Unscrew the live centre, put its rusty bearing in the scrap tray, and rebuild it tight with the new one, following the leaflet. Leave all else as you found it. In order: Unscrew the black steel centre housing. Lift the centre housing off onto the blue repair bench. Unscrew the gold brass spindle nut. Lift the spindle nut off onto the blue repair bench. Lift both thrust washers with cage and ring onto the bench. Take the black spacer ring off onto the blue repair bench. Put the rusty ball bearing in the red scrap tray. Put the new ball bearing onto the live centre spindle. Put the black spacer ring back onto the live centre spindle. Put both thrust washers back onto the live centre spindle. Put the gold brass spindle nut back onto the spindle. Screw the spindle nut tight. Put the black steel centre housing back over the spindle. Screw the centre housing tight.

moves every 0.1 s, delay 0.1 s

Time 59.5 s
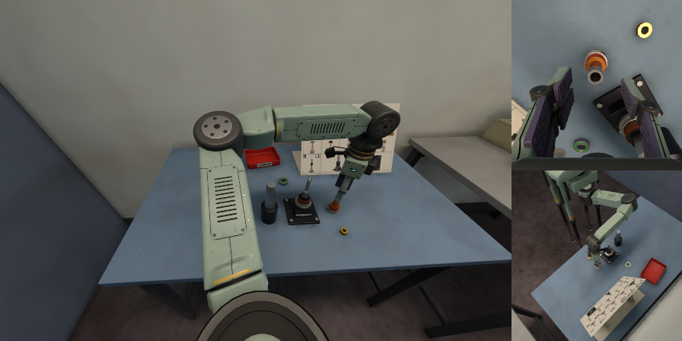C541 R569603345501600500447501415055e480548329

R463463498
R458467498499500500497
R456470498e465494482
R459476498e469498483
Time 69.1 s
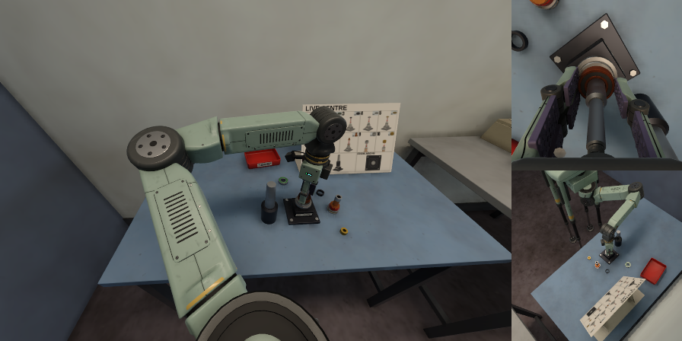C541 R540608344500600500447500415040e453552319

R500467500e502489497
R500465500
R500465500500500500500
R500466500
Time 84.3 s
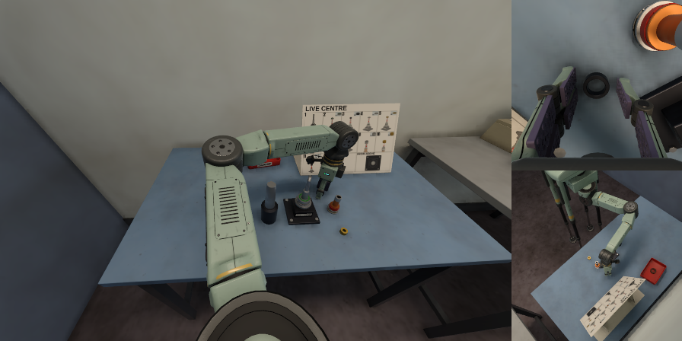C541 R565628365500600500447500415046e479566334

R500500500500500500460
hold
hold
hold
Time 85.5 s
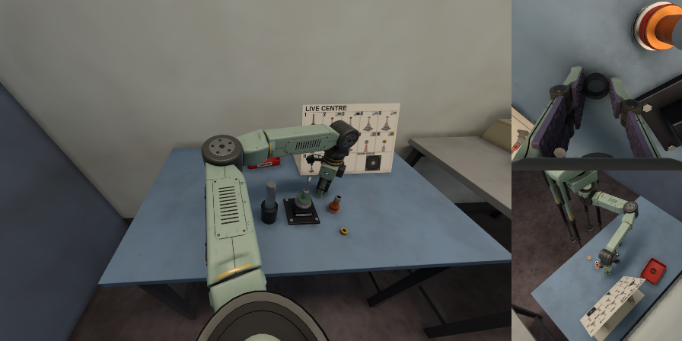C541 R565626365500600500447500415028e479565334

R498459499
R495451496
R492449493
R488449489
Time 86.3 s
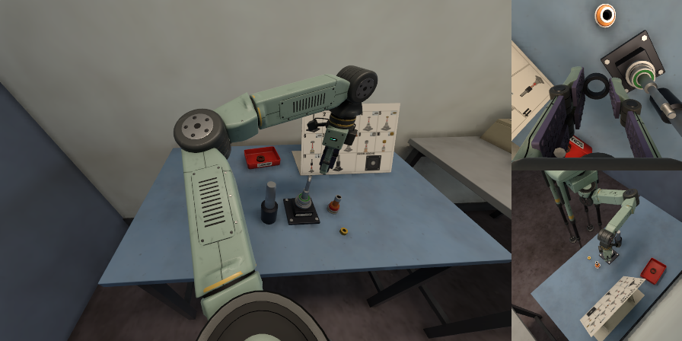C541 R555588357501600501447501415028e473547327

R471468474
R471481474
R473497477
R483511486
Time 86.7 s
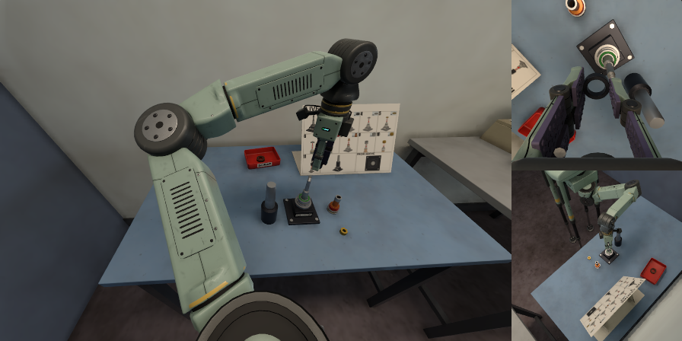C541 R545577348501600501447501415028e462542319

R493517494
R499512499
R500504500
R500500500
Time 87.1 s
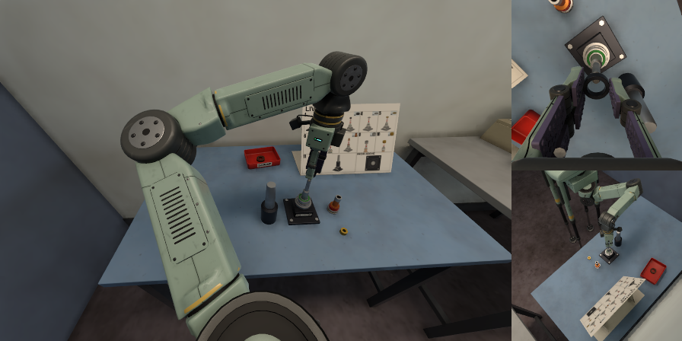C541 R540582344500600500447500415028e457544317

hold
R500502500
R500507500
R500513500
R500523500
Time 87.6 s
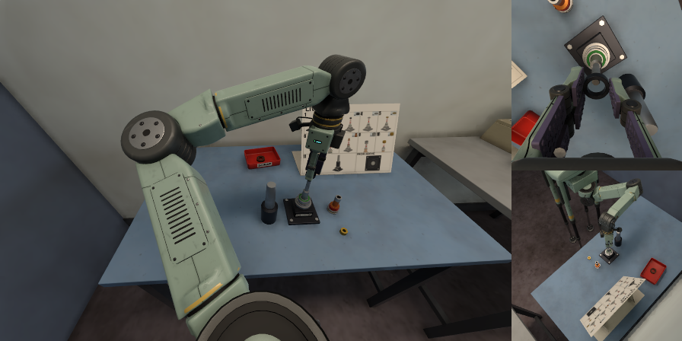C541 R540584344500600500447500415028e457544317

R500530500e495516504
R500533500e495518505
R500533500
R500532500
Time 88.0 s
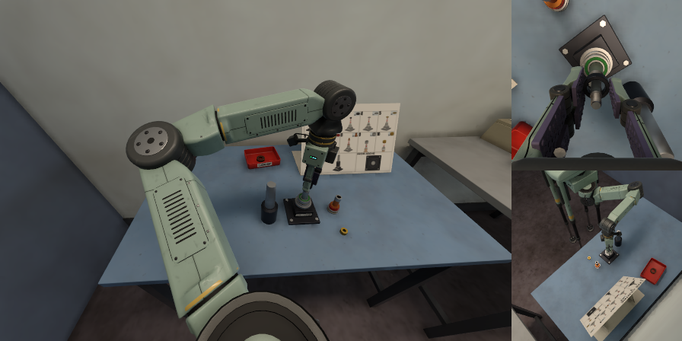C541 R540597344500600500447500415028e455550319

R500528500
R500521500
R500513500
R500506500
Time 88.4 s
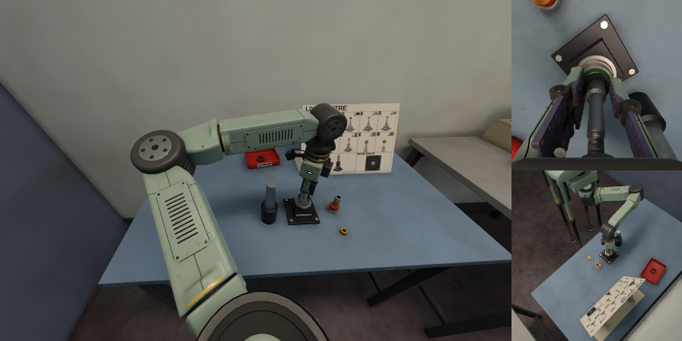C541 R540608344500600500447500415028e453555320

R500502500500500500516
hold
hold
hold
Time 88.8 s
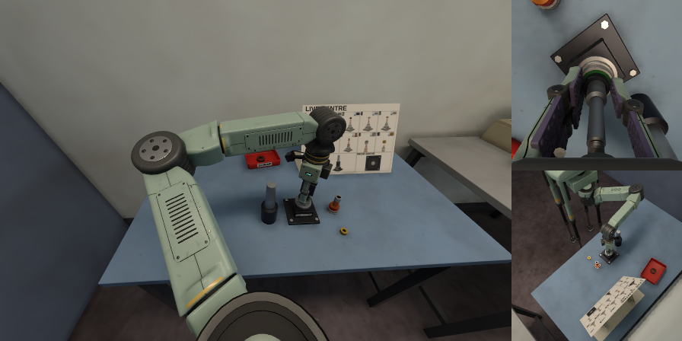C541 R540609344500600500447500415035e453556320

hold
hold
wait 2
R500492500
R500482500
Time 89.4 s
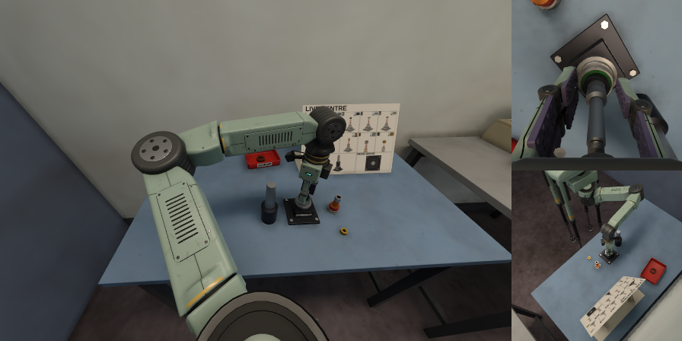C541 R540609344500600500447500415044e453556320

R501467500
R506459500500500500504e510483499
R521470501e522486507
R536491502500500500507e533492515
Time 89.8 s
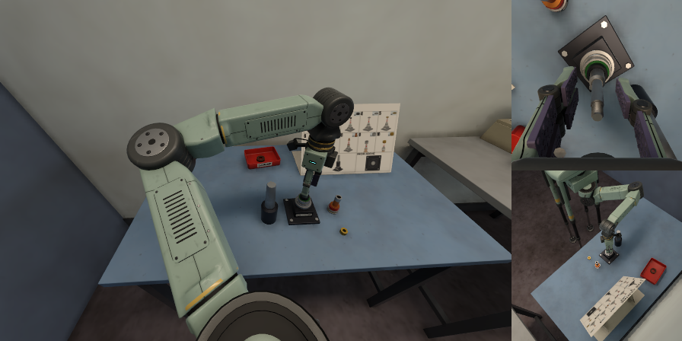C541 R541596344500600500448500415044e455550319

R545510503e539498519
R545522502500500500510e539505519
R542526502e536509517
R538525502501500500503
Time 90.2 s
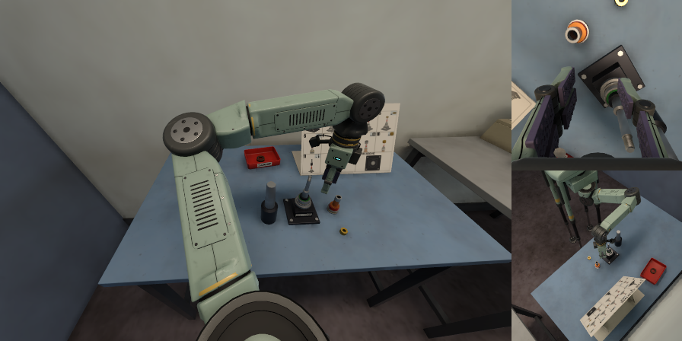C541 R558598345500600499448499415052e471549326

R527520502
R515513501
R505507501
R502502500
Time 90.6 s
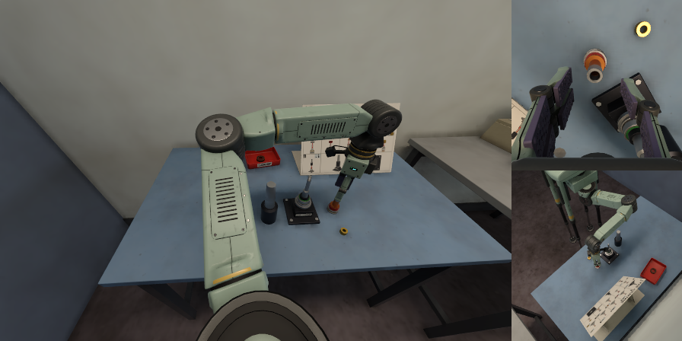C541 R569605345499600500448499415055e481551331

hold
hold
R500507500
R500515500
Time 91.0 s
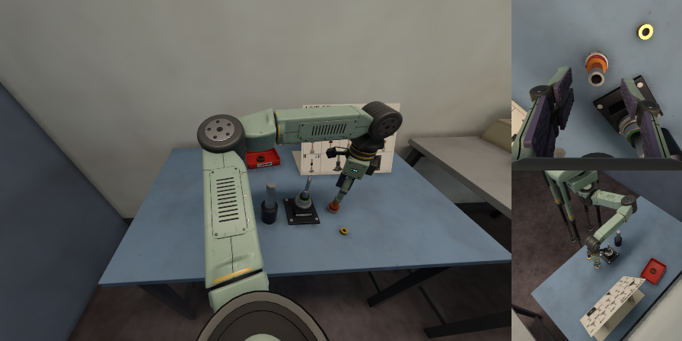C541 R571606345500600500448500415055e482552331

R500528500
R500537500
R500540500
R500535500
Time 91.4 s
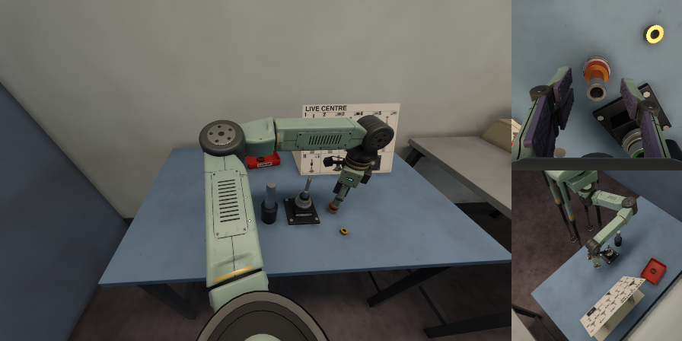C541 R571617345500600500448500415055e481556332

R500525500
R500515499
hold
R500501500
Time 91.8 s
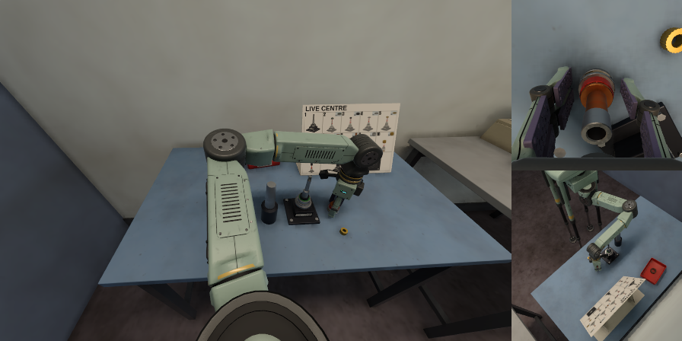C541 R571629345500600500448500415055e481561333

hold
R500500501500500500460
R500501500500500500460
R500501500500500500460
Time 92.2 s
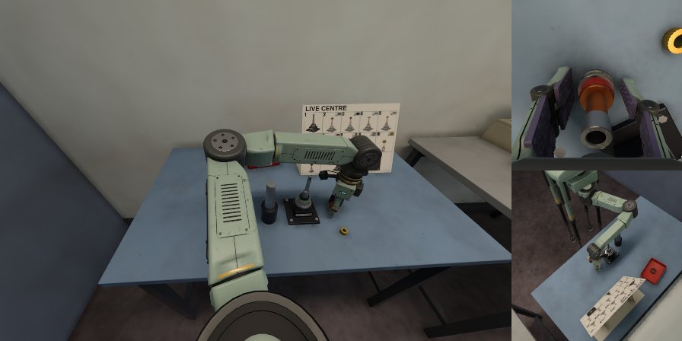C541 R571629345500600500448500415053e481561333

R500501500500500500460
R500501500500500500490
R500502500500500500490
R500502500500500500490
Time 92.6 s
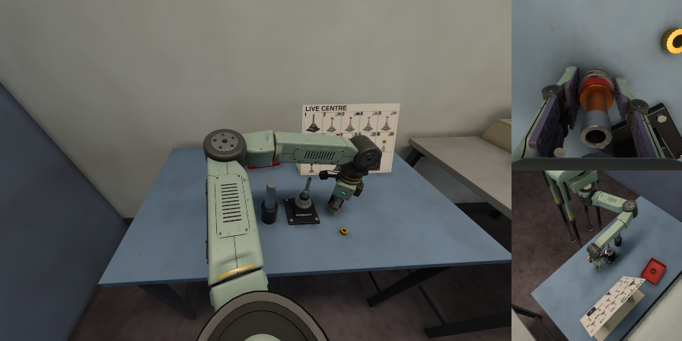C541 R571629345500600500447500415038e481561333

R500502500500500500490
hold
hold
hold
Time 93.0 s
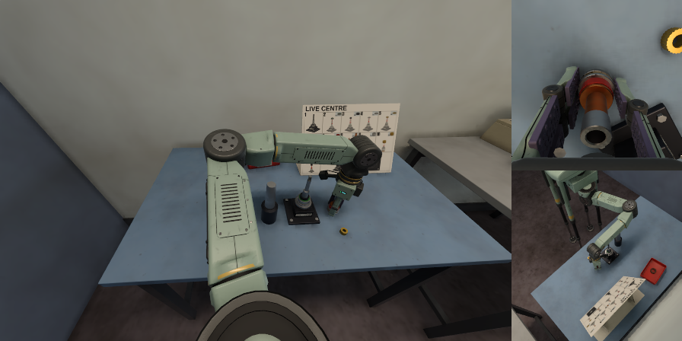C541 R571629345500600500447500415038e481561334

hold
R500495500
R500486500e498498499
R499471500e498490497
R498460500
R495450500
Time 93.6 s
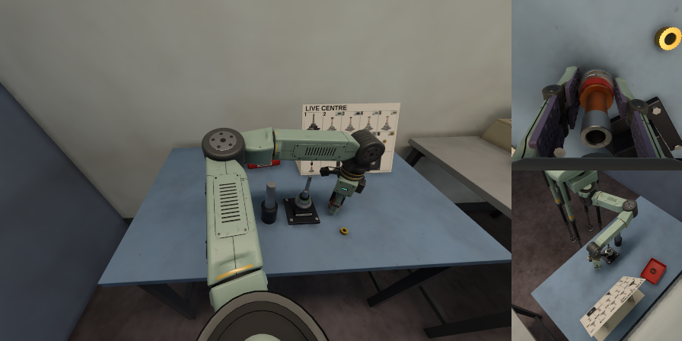C541 R570623345500600500448500415038e481559333

R490447499
R483447499
R478450499
R472452499e480484487
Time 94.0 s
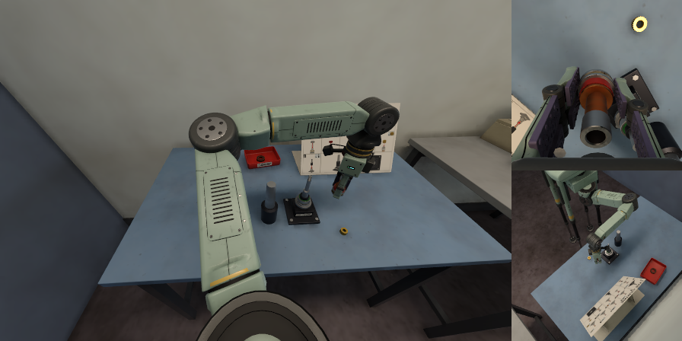C541 R567604345500600501447500415038e478549329

R468456498
R463460498
R462467498
R464483499
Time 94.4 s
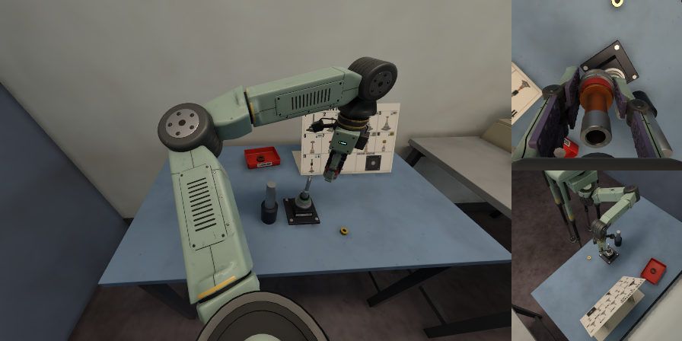C541 R553582344500600501447501415038e468543322

R469500499
R481512500
R493515500
R499510500
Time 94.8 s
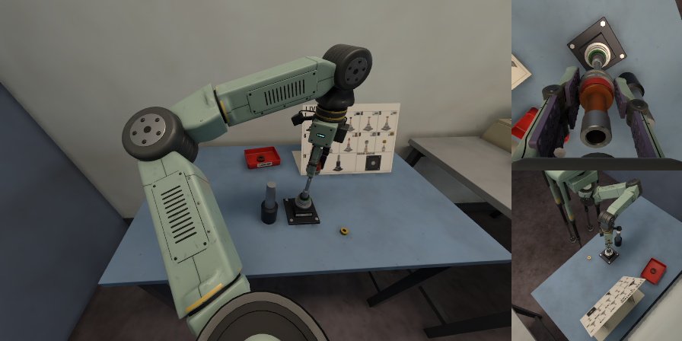C541 R541580344500600500448500415038e457543317

R500503500
hold
hold
R500506500
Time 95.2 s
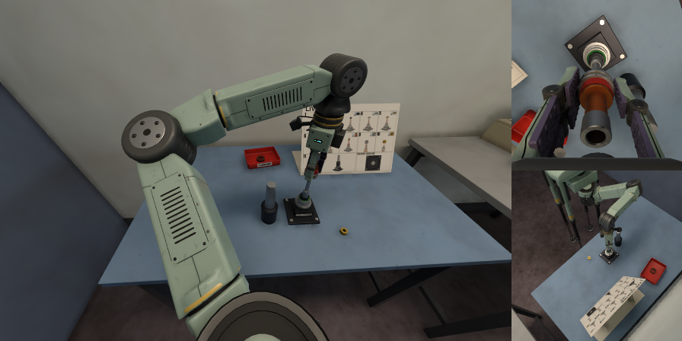C541 R540583344500600500447500415038e457544317

R500514500
R500521500e496513504
R500524500
R500526499
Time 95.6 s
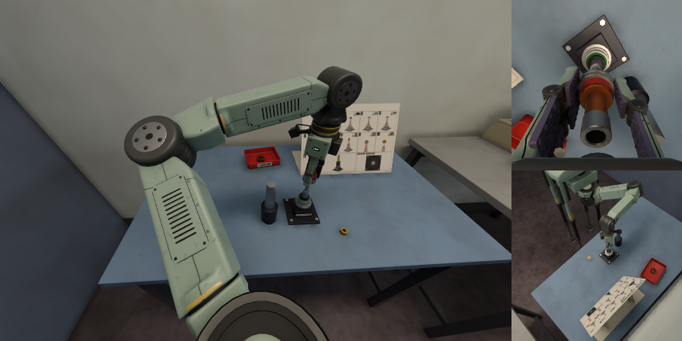C541 R540590344500600500447500415038e456547318

R500527500
R500527500
R500525500
R500518500
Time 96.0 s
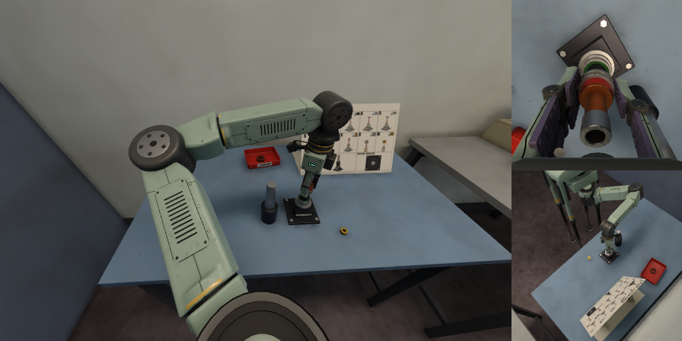C541 R540600344500600500447500415038e454552320

R500512500
R500506500
R500503500500500500517
hold
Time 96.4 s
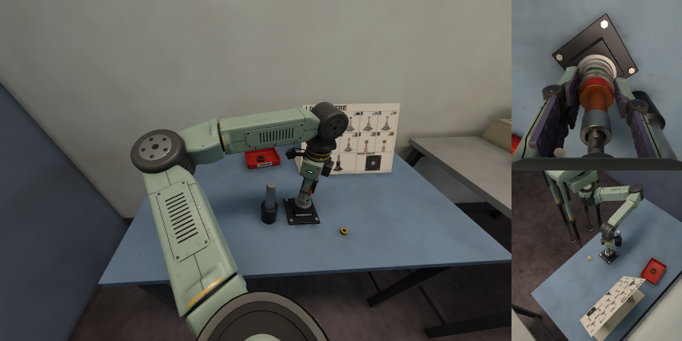C541 R540606344500600500447500415038e454555320

hold
hold
hold
hold
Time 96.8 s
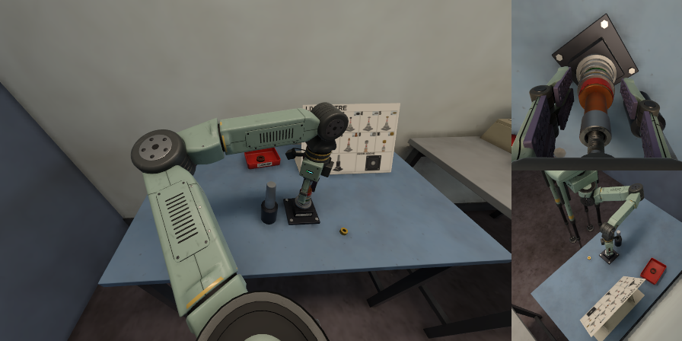C541 R540606344500600500447500415055e454555320

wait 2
R502492499500501500500
R505486496500502500495
R516488488500503500500
R528495481500504500489e521496511
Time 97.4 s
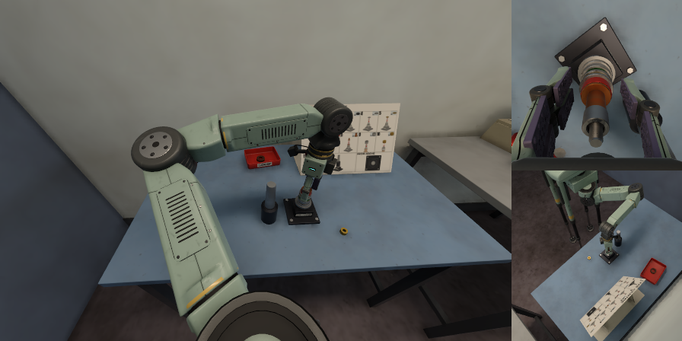C541 R542603343500600500446500416054e455553320

R539499475500505500500e531496515
R545501471500506500494e537495516
R545508470500507500500
R542518471499508499496
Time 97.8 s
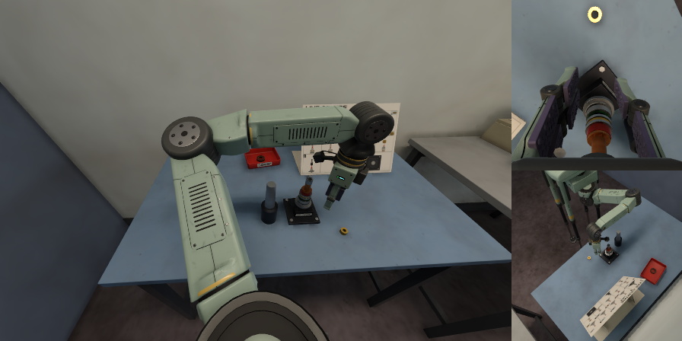C541 R556602333500600500440500420041e467551326

R531533479499507499500
R521542486500507499500
R511539492500506499500
R504526498
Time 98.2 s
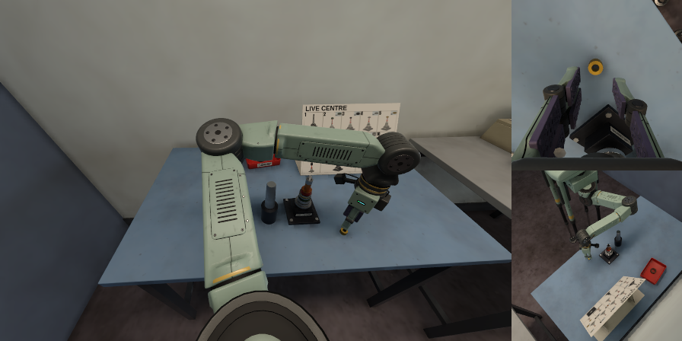C541 R571617323500600500431500428037e481554331

R500515500500501500500
hold
hold
hold
